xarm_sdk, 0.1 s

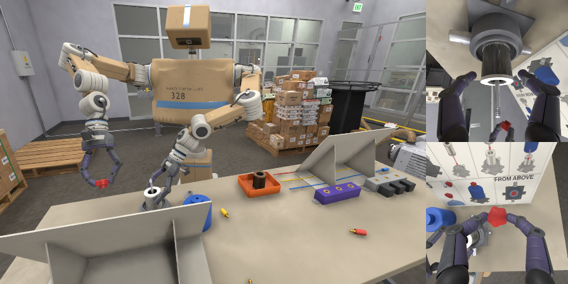R 565 -198 222, 48 21 -85, 24 -97 -10, 29, tips 0 -23 145, 0 23 145. L 459 -97 100, 41 -51 -75, 78 63 0, 77, tips 0 48 146, 0 -47 147. Base. Camera 1030 152 540, -93 -5 -37, -5 100 0
right.set_servo_cartesian([565.2, -198.2, 221.9, -173.3, -30.7, 10.3])
right.set_gripper_position(196)
right.move_thumb(0.0, -23.0, 145.2)
right.move_index(0.0, 22.7, 145.1)
left.set_servo_cartesian([458.7, -97.0, 99.9, -179.9, 41.1, 129.1])
left.set_gripper_position(522)
left.move_thumb(0.0, 47.5, 146.0)
left.move_index(0.0, -46.5, 146.8)
base.move(0.0, 0.0, 0.0)

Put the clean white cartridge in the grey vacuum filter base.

right.set_servo_cartesian([565.3, -198.4, 221.9, -173.3, -30.7, 10.3])
right.set_gripper_position(95)
right.move_thumb(0.0, 12.9, 126.3)
right.move_index(0.0, -28.7, 108.4)
left.set_servo_cartesian([454.2, -91.6, 114.3, -179.9, 41.1, 129.1])
left.set_gripper_position(374)
left.move_thumb(0.0, 34.5, 146.0)
left.move_index(0.0, -34.5, 146.8)
